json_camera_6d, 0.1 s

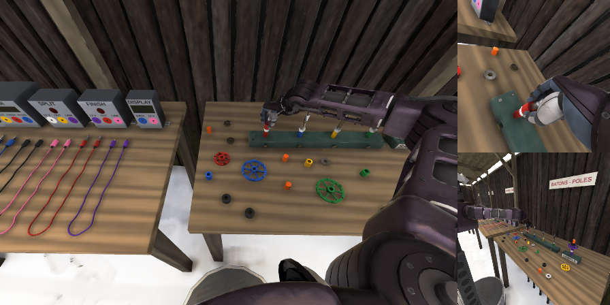R 139 -103 660, 0 61 79, -41 -72 55, 14, tips 13 25 104, 20 51 105, 5 52 105, -9 36 47, -18 35 43. Base. Camera 557, 0 -62 -79
{"arm": {"position": [0.139, -0.103, 0.660], "rotation": [-0.910, 0.326, -0.255, -0.414, -0.722, 0.555], "gripper": 0.014, "thumb": [0.013, 0.025, 0.104], "index": [0.020, 0.051, 0.105], "middle": [0.005, 0.052, 0.105], "ring": [-0.009, 0.036, 0.047], "little": [-0.018, 0.035, 0.043]}, "base": [0.000, 0.000, 0.000]}

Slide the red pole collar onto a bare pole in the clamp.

{"arm": {"position": [0.139, -0.103, 0.660], "rotation": [-0.910, 0.326, -0.254, -0.414, -0.722, 0.554], "gripper": 0.000, "thumb": [0.014, 0.041, 0.100], "index": [0.018, 0.044, 0.102], "middle": [0.005, 0.044, 0.102], "ring": [-0.009, 0.036, 0.047], "little": [-0.018, 0.035, 0.043]}, "base": [0.000, 0.000, 0.000]}
